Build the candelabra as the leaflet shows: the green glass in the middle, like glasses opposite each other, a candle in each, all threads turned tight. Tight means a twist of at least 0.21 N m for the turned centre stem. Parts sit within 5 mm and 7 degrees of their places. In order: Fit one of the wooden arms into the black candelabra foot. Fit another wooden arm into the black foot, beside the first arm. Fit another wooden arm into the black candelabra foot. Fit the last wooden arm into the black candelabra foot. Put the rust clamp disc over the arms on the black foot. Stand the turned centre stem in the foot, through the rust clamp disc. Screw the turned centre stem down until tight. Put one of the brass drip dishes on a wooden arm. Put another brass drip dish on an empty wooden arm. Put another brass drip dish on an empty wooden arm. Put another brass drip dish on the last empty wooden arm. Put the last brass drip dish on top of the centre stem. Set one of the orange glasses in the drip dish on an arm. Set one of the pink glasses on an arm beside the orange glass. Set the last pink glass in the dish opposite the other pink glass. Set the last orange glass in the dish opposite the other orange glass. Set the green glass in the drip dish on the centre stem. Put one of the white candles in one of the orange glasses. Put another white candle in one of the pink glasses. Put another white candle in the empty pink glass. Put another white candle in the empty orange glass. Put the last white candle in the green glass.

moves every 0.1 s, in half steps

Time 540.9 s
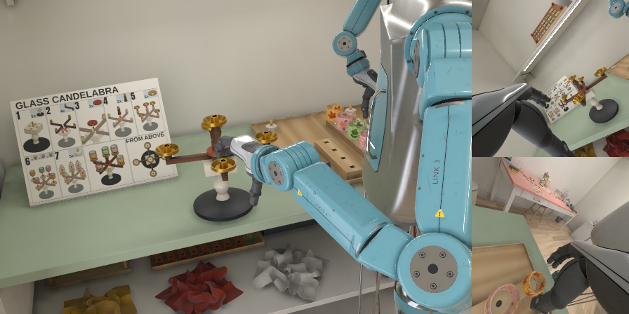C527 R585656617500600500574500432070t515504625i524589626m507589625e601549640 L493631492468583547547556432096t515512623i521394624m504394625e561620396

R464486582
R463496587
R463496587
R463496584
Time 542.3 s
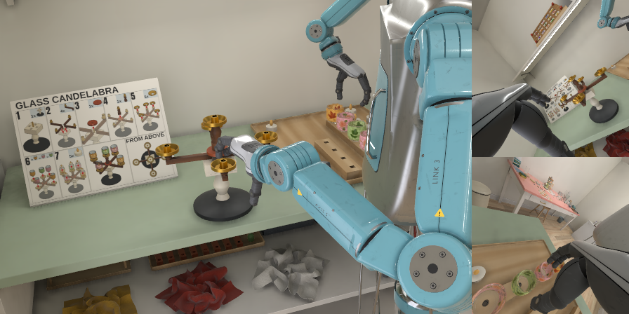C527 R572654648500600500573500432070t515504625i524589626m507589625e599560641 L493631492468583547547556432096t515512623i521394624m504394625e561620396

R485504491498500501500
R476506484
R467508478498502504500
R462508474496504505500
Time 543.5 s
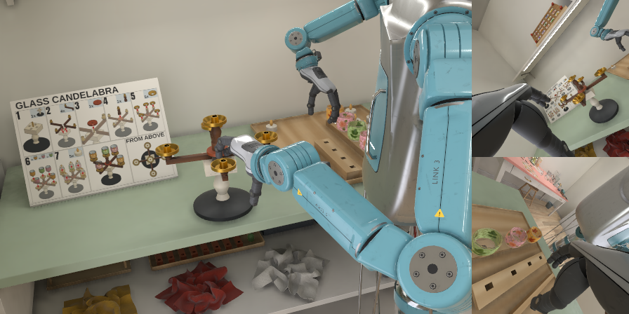C527 R547657628489599492562500422070t515504625i524589626m507589625e596580640 L493631492468583547547556432096t515512623i521394624m504394625e561620396

R465490470492528505500e517554485
R473488479492532505500e523552483
R481486488490536504500e529550479
R491484501489540502500e536550475
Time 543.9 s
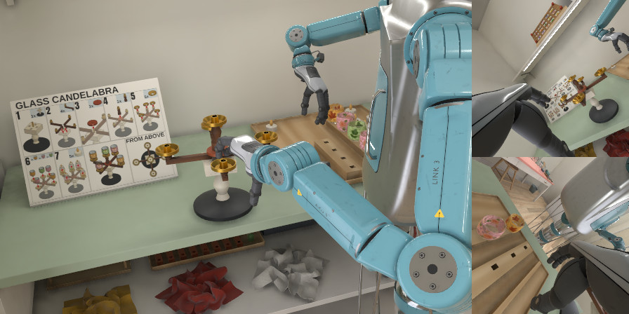C527 R540655622483598489543497410070t515504625i524589626m507589625e601592636 L493631492468583547547556432096t515512623i521394624m504394625e561620396

R502482511491544501500e542546473
R516482521492546498500e547542470
R526482531493548497500e551536468
R539482539494550494500e554530466
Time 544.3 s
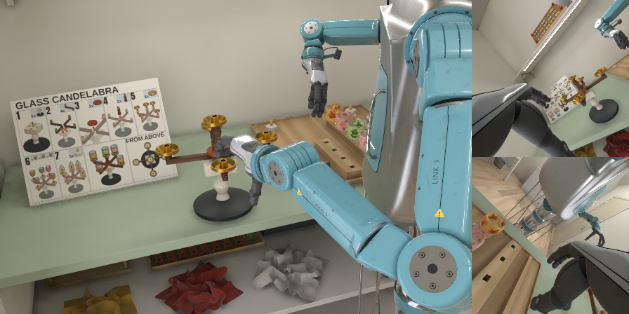C527 R542651626480597489506490401070t515504625i524589626m507589625e611601630 L493631492468583547547556432096t515512623i521394624m504394625e561620396

R551482544495552492500e556524465
R563482548496552490500e557520462
R573482549498552489500e558514461
R579482547497550488500e558506461
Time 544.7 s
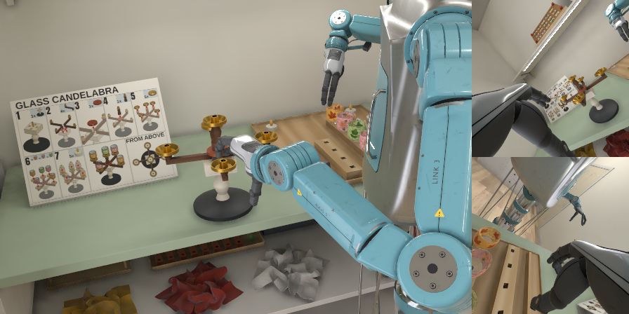C527 R554647635482598492472487405070t515504625i524589626m507589625e624605622 L493631492468583547547556432096t515512623i521394624m504394625e561620396

R584480544497550488500e554502462
R589478541500548488500e553500460
R589476536501544487500e549496462
R587476530501540487500
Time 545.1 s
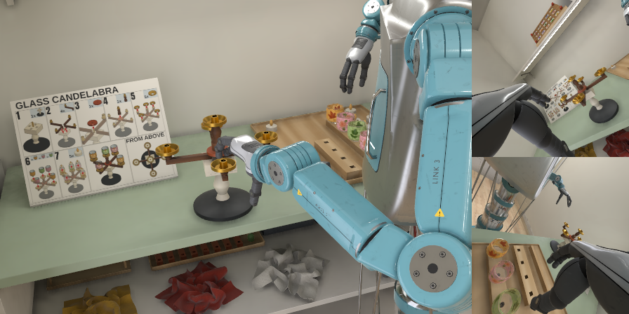C527 R575642645490599497435491425070t515504625i524589626m507589625e635605613 L493631492468583547547556432096t515512623i521394624m504394625e561620396

R581476524500538488500
R574476520501534490500
R566478515501530490500
R557482512502524492500
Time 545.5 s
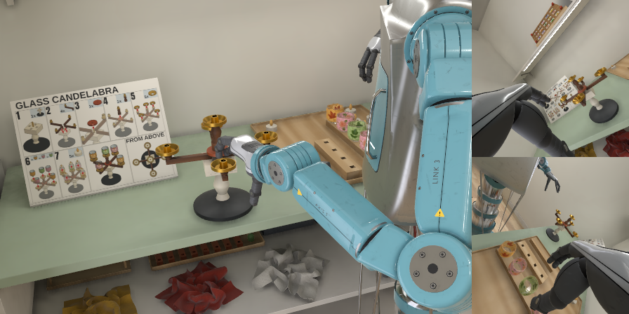C527 R592637650496600499417497445070t515504625i524589626m507589625e643603606 L493631492468583547547556432096t515512623i521394624m504394625e561620396

R543484508501518494500
R529488505500514496500
R518494503501508497500
R508498502
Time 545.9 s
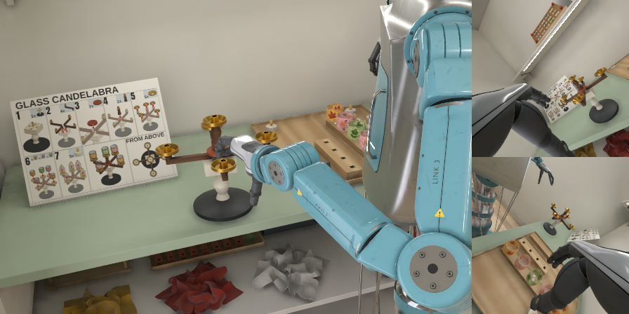C527 R600634651500600500411500454070t515504625i524589626m507589625e647601604 L493631492468583547547556432096t515512623i521394624m504394625e561620396

hold
hold
R494498483
R487498461
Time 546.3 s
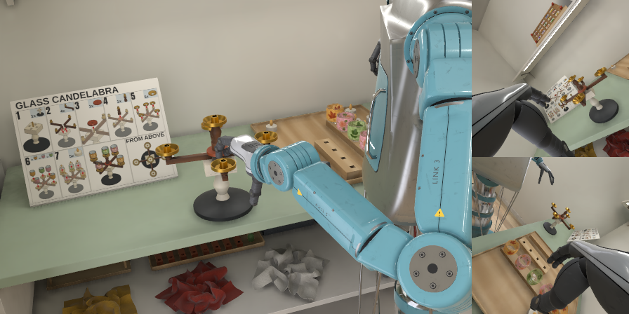C527 R600634651500600500411500454070t515504625i524589626m507589625e647602603 L493631492468583547547556432096t515512623i521394624m504394625e561620396

R481516436
R477540418
R474554413
R474558413
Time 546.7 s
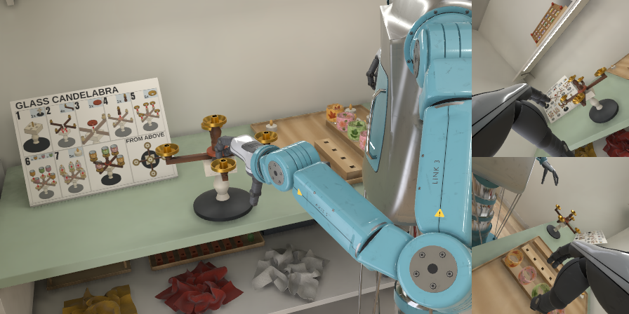C527 R596639636500600501411500454070t515504625i524589626m507589625e649608590 L493631492468583547547556432096t515512623i521394624m504394625e561620396

R475562414e494538423
R474566417
R478570424
R482572433499500498500
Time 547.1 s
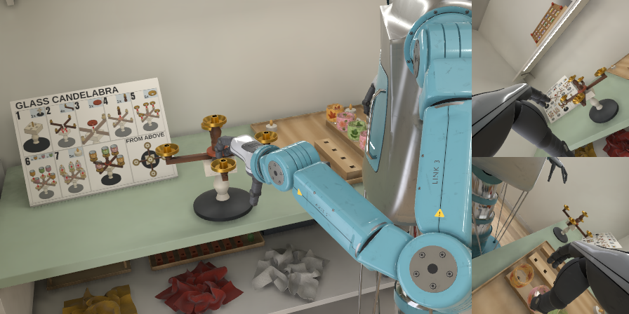C527 R589656616500600501411500454070t515504625i524589626m507589625e648615573 L493631492468583547547556432096t515512623i521394624m504394625e561620396

R486560455
R492544476
R497524492498500501500
hold
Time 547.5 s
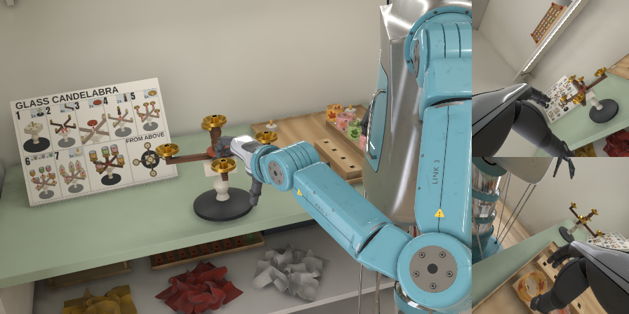C527 R587666610501600500411500454070t515504625i524589626m507589625e646618566 L493631492468583547547556432096t515512623i521394624m504394625e561620396

hold
hold
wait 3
R503514501
R503528501
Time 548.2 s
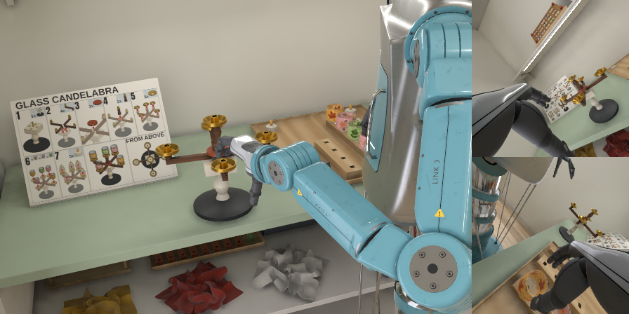C527 R587666610500600500411500454070t515504625i524589626m507589625e646618566 L493631492468583547547556432096t515512623i521394624m504394625e561620396

R502540499501500502500
R502546499
R503542501e486514492
R500530500t500502500i500499500m500497500
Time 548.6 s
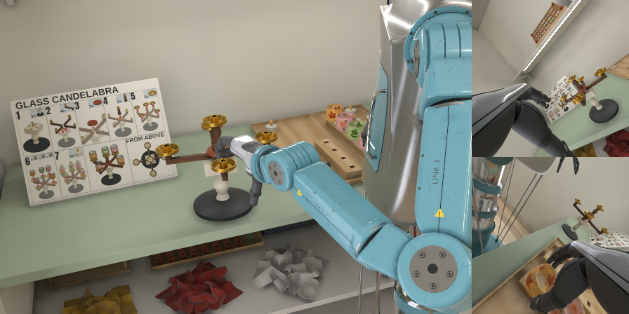C527 R588676610500600500411500454070t515504625i524589626m507589625e643620564 L493631492468583547547556432096t515512623i521394624m504394625e561620396

R500516500t500505500i500497500m500495500
R500506500m500495500
Rt500504500i500497500m500495500
Rt500504500i500497500m500495500
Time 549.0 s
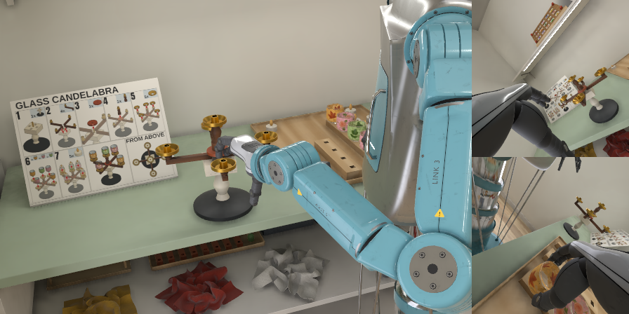C527 R588678610500600500411500454061t515509625i524586626m507584625e643621564 L493631492468583547547556432096t515512623i521394624m504394625e561620396

Rt500504500i500497500m500495500
Rt500504500i500497500m500495500
Rt500504500i500496500m500495500
Rt500499500m500500499
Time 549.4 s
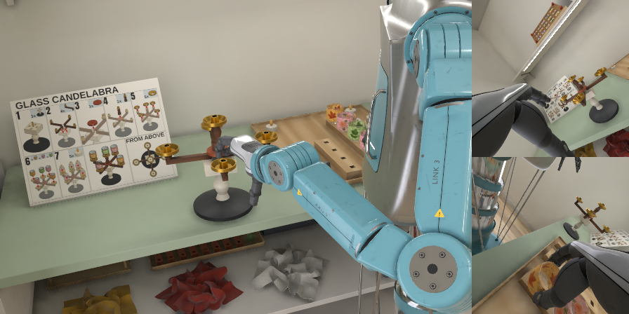C527 R588678610500600500411500454054t515512625i524583626m507579626e643621564 L493631492468583547547556432096t515512623i521394624m504394625e561620396

Ri500496500m500501500
Ri500495500
hold
Rt500503500i500499500m500498500
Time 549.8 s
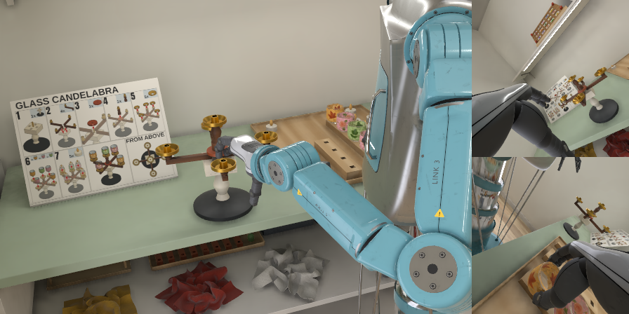C527 R588678610500600500411500454054t515511625i524579626m507580626e643621564 L493631492468583547547556432096t515512623i521394624m504394625e561620396

Rt500508499i500497499m500496499
Rt501512499i500495499m500495499
Rt501510499
Rt501511499i499493499m500494499
R500500500
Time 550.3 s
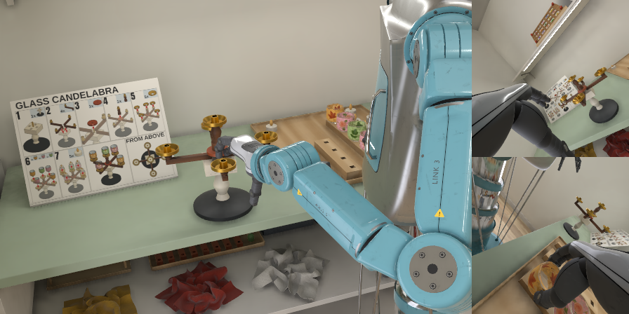C527 R588678610500600500411500454050t515513624i524579625m507578625e643621564 L493631492468583547547556432096t515512623i521394624m504394625e561620396

R500498500
R500484500
R498468501
R486456504
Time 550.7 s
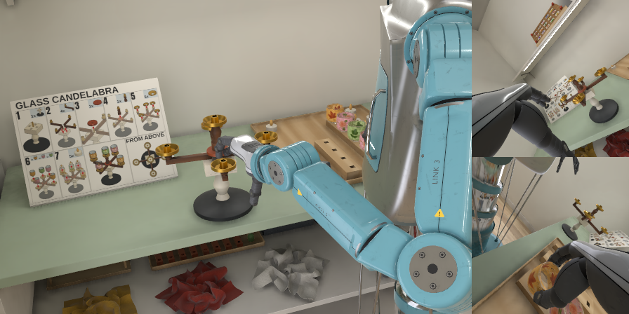C527 R588673610500600500411500454050t515513624i524578625m507578625e644620564 L493631492468583547547556432096t515512623i521394624m504394625e561620396

R469450507
R442446513
R421444517e487504570
R410444514e486498587
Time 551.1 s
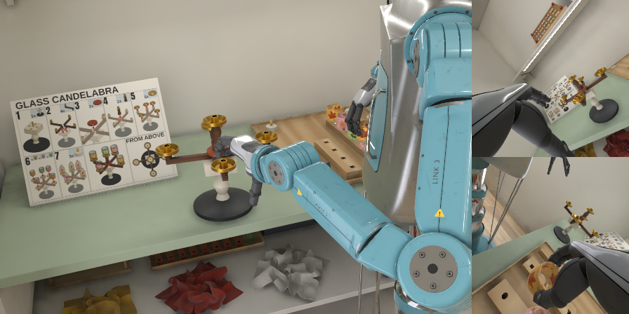C527 R574661613500600500411500454050t515513624i524578625m507578625e642621574 L493631492468583547547556432096t515512623i521394624m504394625e561620396

R408446511e480494593
R404450506e464502589
R402450502e444512580
R403452499
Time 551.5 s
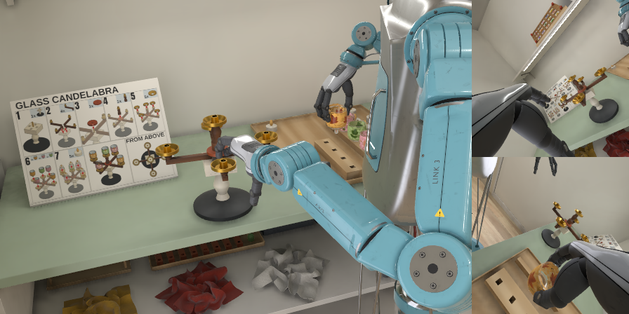C527 R553650614500600500411500454050t515513624i524578625m507578625e634621594 L493631492468583547547556432096t515512623i521394624m504394625e561620396

R404452497
R403454492
R403454488
R402456486
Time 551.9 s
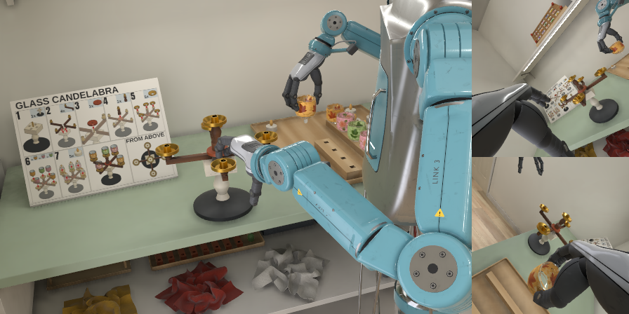C527 R532640612500600500411500454050t515513624i524578625m507578625e617622610 L493631492468583546547556432096t515512623i521394624m504394625e561620396

R402458483e403492549
R404460478e400490539
R403460473e400486532
R403462469e399482523
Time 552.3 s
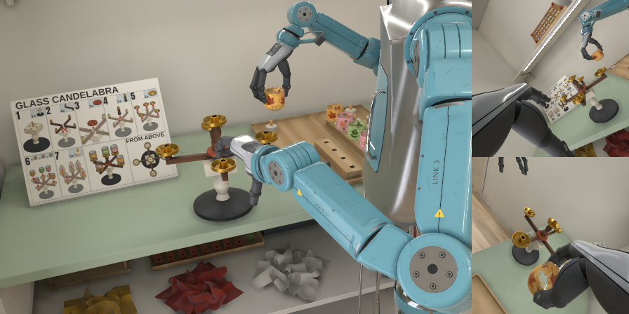C527 R513633608501600500411501454050t515513624i524578625m507578625e595619619 L493631492468583546547556432096t515512623i521394624m504394625e561620396

R403464466e398482510
R405468461e396486497
R404470456e396488485
R404472452e399486474
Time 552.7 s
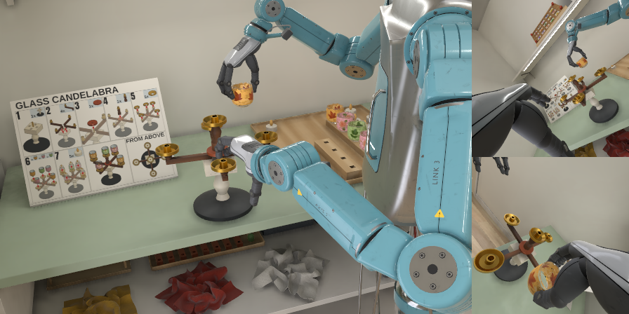C527 R492626600501600500411501454050t515513624i524578625m507578625e572615620 L493631492468583546547556432096t515512623i521394624m504394625e561620396

R406474448e402484465
R408476444
R411480440499500503500
R412486435
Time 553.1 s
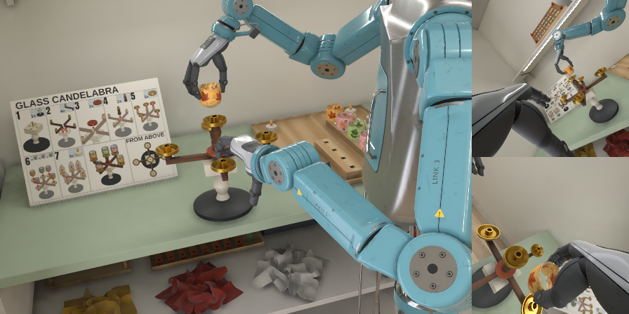C527 R472621589500600500411501454050t515513624i524578625m507578625e551610612 L493631492468583546547556432096t515512623i521394624m504394625e561620396

R413492432
R417498427
R420506425
R430518426
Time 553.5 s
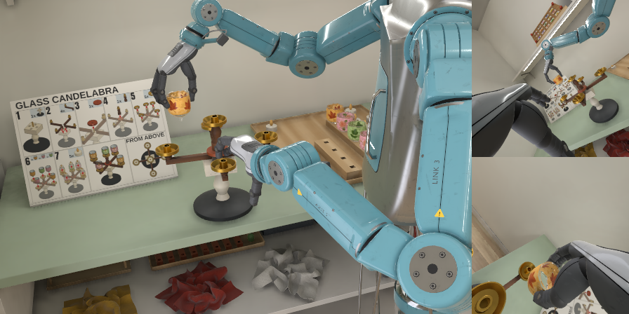C527 R452620573500600500411500455050t515513624i524578625m507578625e536604599 L493631492468583546547556432096t515512623i521394624m504394625e561620396

R441530433
R463538452
R483536473
R494526487
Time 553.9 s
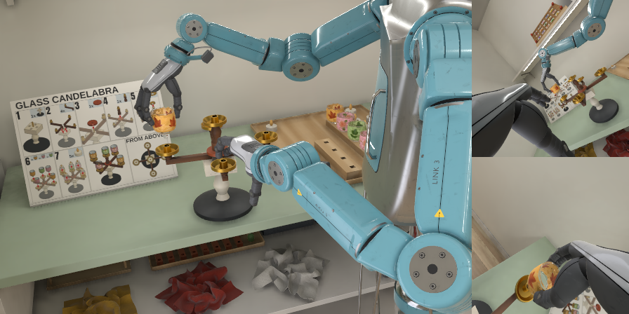C527 R445627564500600500411500454050t515513624i524578625m507578625e531603591 L493631492468583547547556432096t515512623i521394624m504394625e561620396

hold
hold
hold
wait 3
R500502500
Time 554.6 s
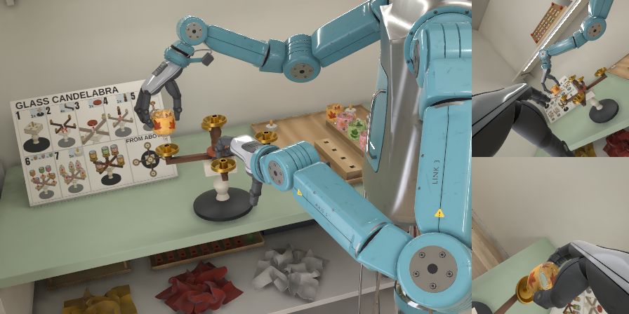C527 R445628564499600500411499454050t515513624i524578625m507578625e531604591 L493631492468583547547556432096t515512623i521394624m504394625e561620396

R500506500501500497500
R498510501502500496500
R498510501502500496500
R500510500
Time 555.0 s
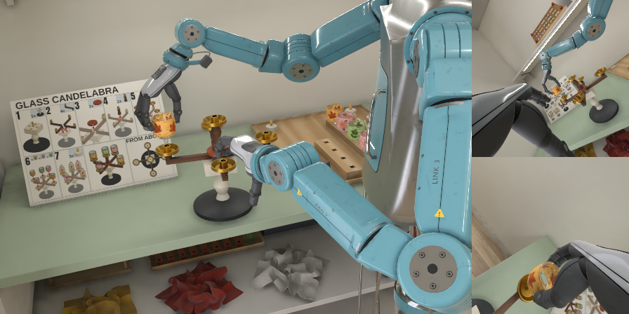C527 R445630564502600501411502454050t515513624i524578625m507578625e531603590 L493631492468583547547556432096t515512623i521394624m504394625e561620396

R500510500
R500512500
R500512500
R500510500
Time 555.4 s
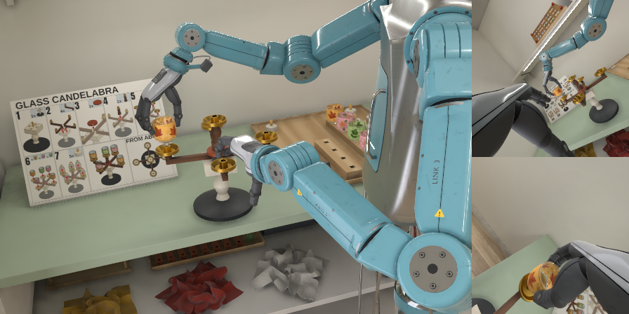C527 R445632564502600501411502454050t515513624i524578625m507578625e531604590 L493631492468583547547556432096t515512623i521394624m504394625e561620396

R500510500
R500512500
R500512500
R500510500
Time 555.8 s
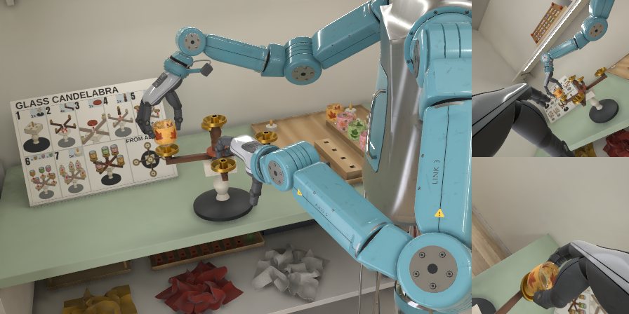C527 R445635564502600501411502454050t515513624i524578625m507578625e532605589 L493631492468583547547556432096t515512623i521394624m504394625e561620396

R500508500
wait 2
R500502500t500510499i500494500
Rt500505500i500497500m500498500
Rt500499500i500501500m500501500
hold
Rt500499500i500502500m500502500
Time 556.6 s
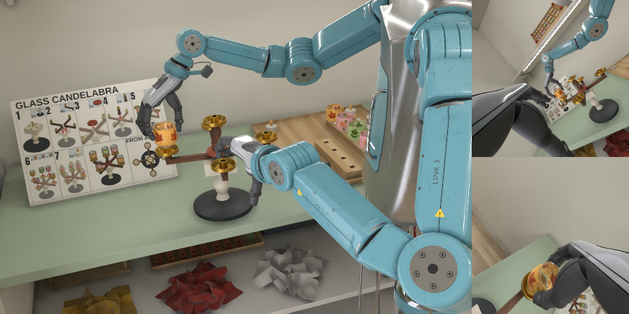C527 R445636564502600501411502454053t515511624i524580625m507579625e532605589 L493631492468583547547556432096t515512623i521394624m504394625e561620396

Rt500498500i500502500m500502500
Rt500496500i500504500m500504500
Rt500492500i500509500m500509500
Rt500495500
hold
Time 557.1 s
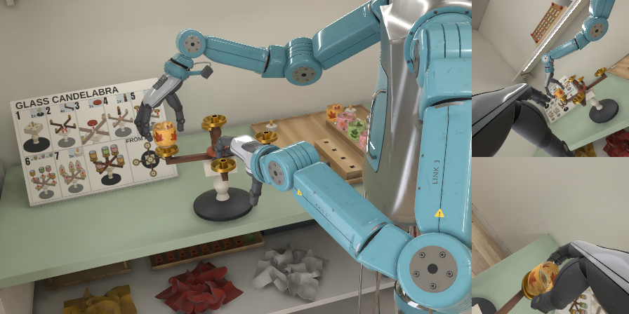C527 R445636564502600501411502454068t515505624i524588626m507588625e532606589 L493631492468583547547556432096t515512623i521394624m504394625e561620396

R500498500
R500484500
R501466502
R510448505
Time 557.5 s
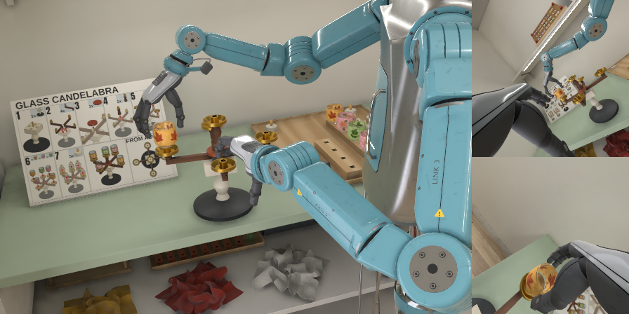C527 R445632564502600501411502454069t515505624i524589625m507589625e531604590 L493631492468583547547556432096t515512623i521394624m504394625e561620396

R526436512
R553442524
R580462537
R594482545500498500500
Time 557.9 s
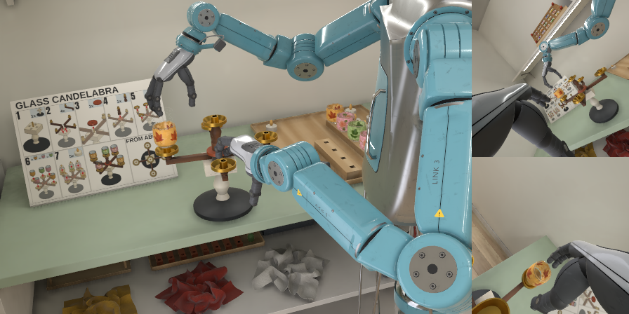C527 R453621568501600501411502454069t515505624i524589625m507589625e536606597 L493631492468583547547556432096t515512623i521394624m504394625e561620396

R598494547500494500500
R600504546499490498500
R600510546501486497500
R599514549501484497500
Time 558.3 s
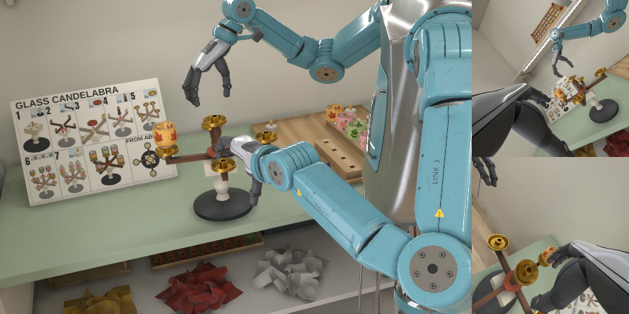C527 R477621579501600502414501449069t515505624i524589625m507589625e552613610 L493631492468583547547556432096t515512623i521394624m504394625e561620396

R598518547499484498500e587520545
R598520547499484498500e593518539
R598524547499482498500
R597526545499482498500
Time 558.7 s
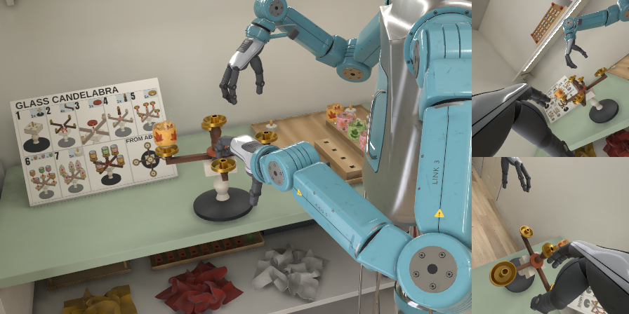C527 R498625589500600501421501438069t515505624i524589625m507589625e572616619 L493631492468583547547556432096t515512623i521394624m504394625e561620396

R597528545499484498500
R597530545499484498500e604504508
R597532545499484498500e600508494
R594534545499484498500e598508486
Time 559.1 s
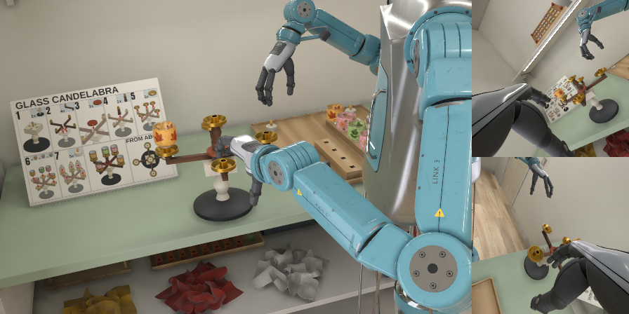C527 R519631599500600501429500429069t515505624i524589625m507589625e595617621 L493631492468583547547556432096t515512623i521394624m504394625e561620396

R594536545499484498500e590506479
R594538545501484497500
R594540545502484499500
R592542546500484500500
